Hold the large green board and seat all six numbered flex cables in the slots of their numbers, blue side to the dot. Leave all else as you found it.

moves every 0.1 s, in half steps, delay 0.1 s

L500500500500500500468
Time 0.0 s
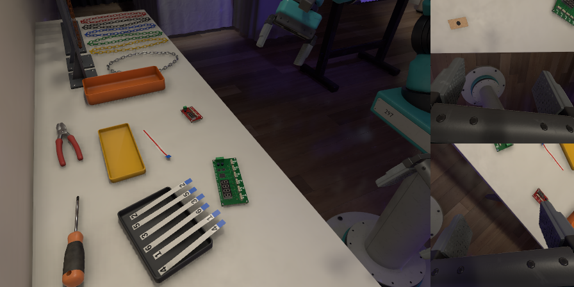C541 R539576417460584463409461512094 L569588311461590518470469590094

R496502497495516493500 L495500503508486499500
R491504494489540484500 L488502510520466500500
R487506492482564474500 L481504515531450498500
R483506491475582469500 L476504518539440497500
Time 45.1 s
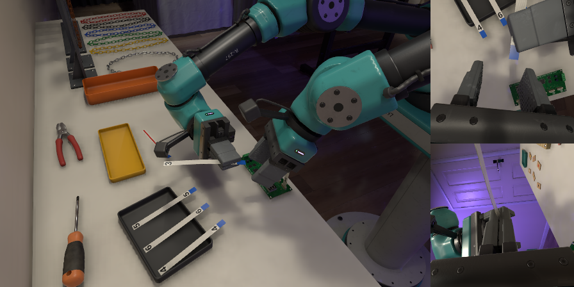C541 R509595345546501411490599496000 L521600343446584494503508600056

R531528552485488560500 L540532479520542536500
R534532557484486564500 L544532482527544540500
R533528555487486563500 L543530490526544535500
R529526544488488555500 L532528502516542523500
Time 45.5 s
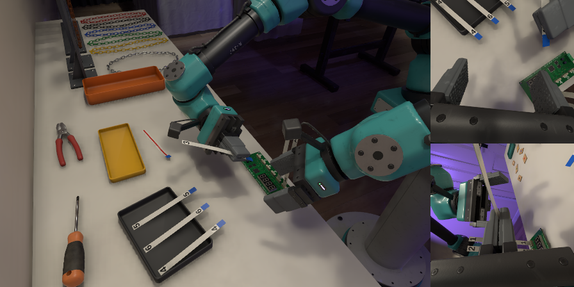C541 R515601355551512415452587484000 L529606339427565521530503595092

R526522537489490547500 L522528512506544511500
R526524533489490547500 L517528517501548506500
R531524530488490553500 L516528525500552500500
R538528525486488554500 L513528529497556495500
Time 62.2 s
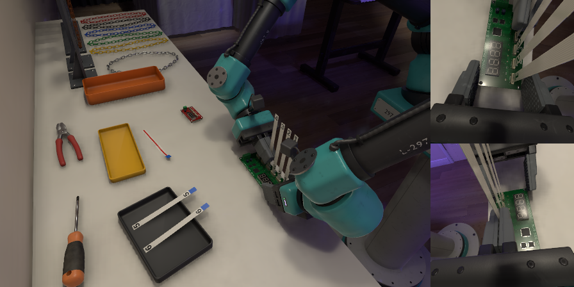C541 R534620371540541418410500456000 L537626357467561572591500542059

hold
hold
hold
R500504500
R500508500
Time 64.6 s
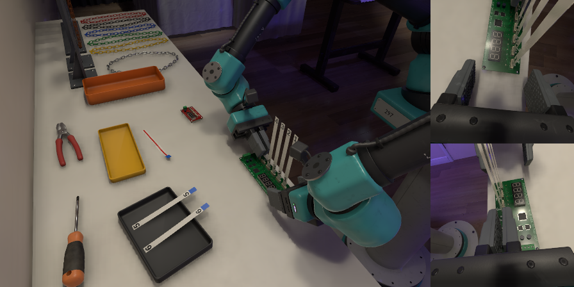C541 R531619378539541418410499457006 L540623351467561572591500542069

hold
hold
R487474504500500498514 L493484482500498500460
R472448507501502494500 L484468463500496502460
R452430509507506475500 L478460451503478505460
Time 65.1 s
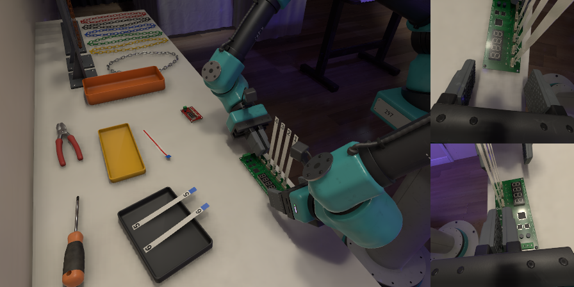C541 R530617378540541418410500457008 L539621350466561571590500543068

R439432509511510453500 L474462453507456505460
R440446507513512437500 L470462452507440505466
R448470505517514430500 L468466455506434503500
R453482502517514432500 L462468463504434501500
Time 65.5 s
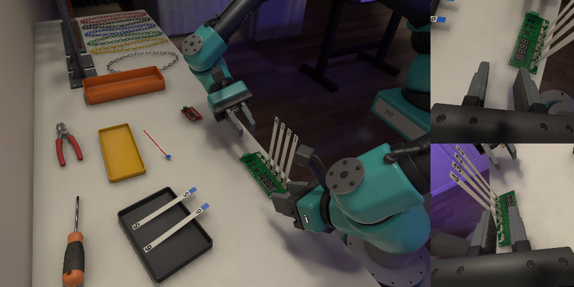C541 R518603380546534418412531463020 L533613339445558561574500567031

R455484500517514432500 L457470470503434496500
R455484500515514430500 L443482492492438488500
R453484500515516430500 L434498516480444478500
R455486500514514435500 L435506531474450477500
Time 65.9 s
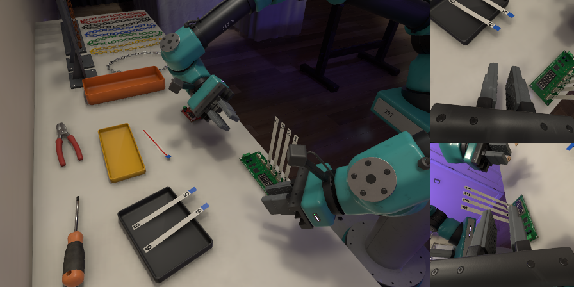C541 R508599380551519416437575478020 L523607333425560528534499594015

R462486499512512443500 L441504532475452481500
R465490500511510449500 L446502531481452484500
R467490500511510453500 L449506533493446480500
R471490501510508459500 L453510536506442477500
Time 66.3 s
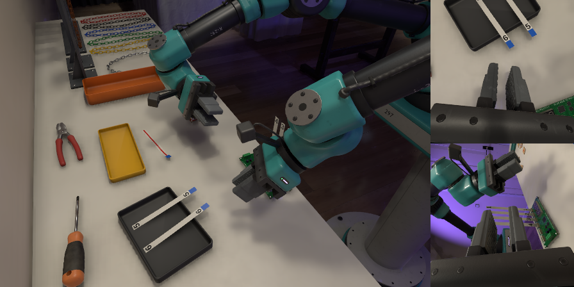C541 R498596380549504413478597493020 L510609341435575486494513599015

R478492500507506471500 L454510538516442477500
R486496499504506480500 L456512539523444474500
R494498499502504490500 L463510538527452474500
L465512536526462478500
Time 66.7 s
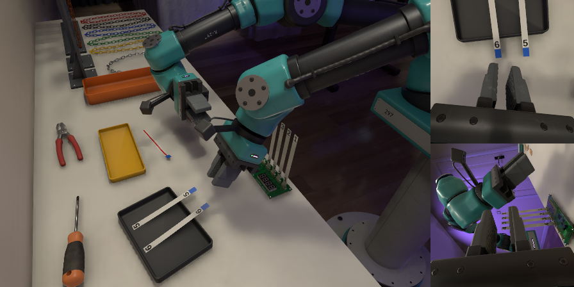C541 R494595381546499411497600498020 L501611348456586474459507591015

L468518531519478485500
L473526524509490494500
L486528512504496499500
L495524503
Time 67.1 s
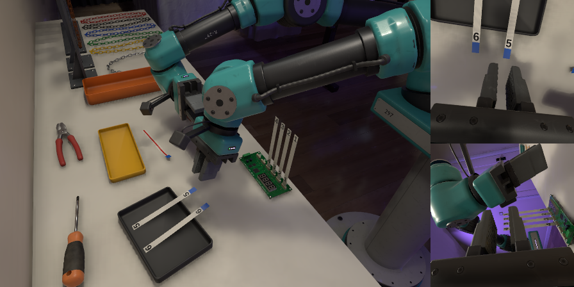C541 R494595381545499411498600498020 L494615354472594480443501582015

L498514498
hold
hold
L500522500
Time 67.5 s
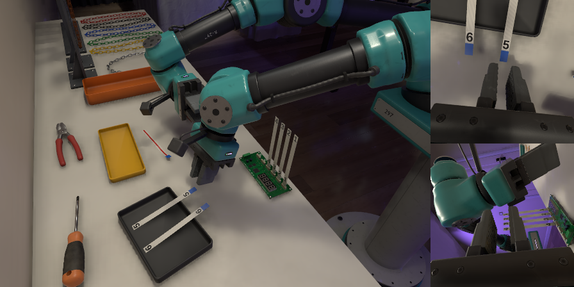C541 R494595381545499411498600498020 L494618355472594481442500582015

L498544500498502500500
L496544497
L496524497
L498512498
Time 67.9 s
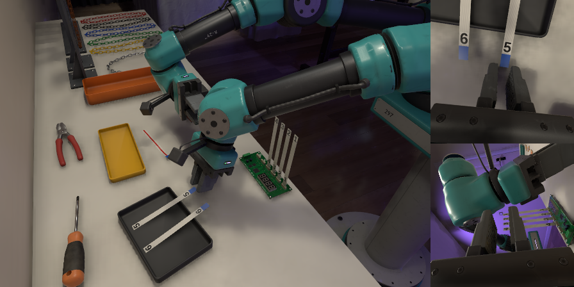C541 R494595381545499411498600498020 L493625355472594480443501582015

hold
hold
hold
L500500500500500500497
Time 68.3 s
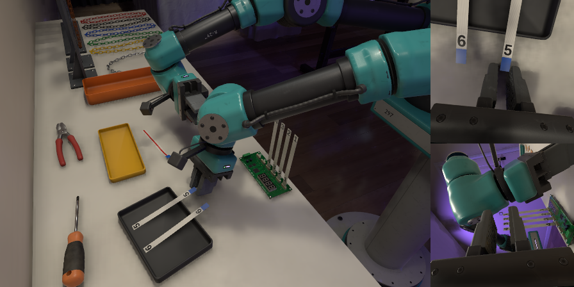C541 R494595381545499411498600498020 L493626354472594480443500582015

L500500500500500500496
L500500500500500500497
hold
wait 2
L500490500
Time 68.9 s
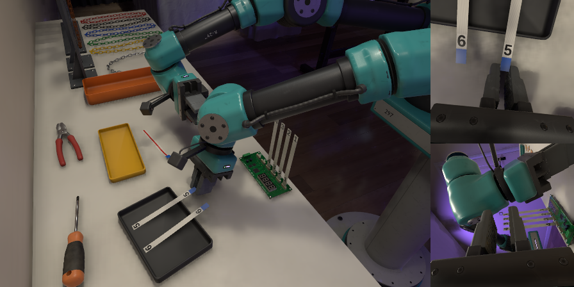C541 R494595381545499411498600498020 L493626354472594480443500582011

L500476500
L500452500497500506500
L500428498491502515500
R506500487 L516414491489514518500
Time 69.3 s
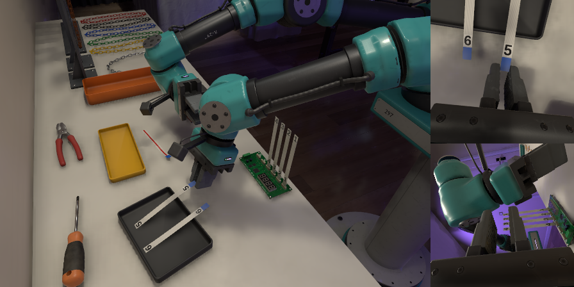C541 R494595381545499411498600498020 L493619354469593478443500582011

R519500463 L546422480492532513500
R533498433 L568438472497544508500
R546498407 L577458469499550504500
R551500398 L572472473500546500500
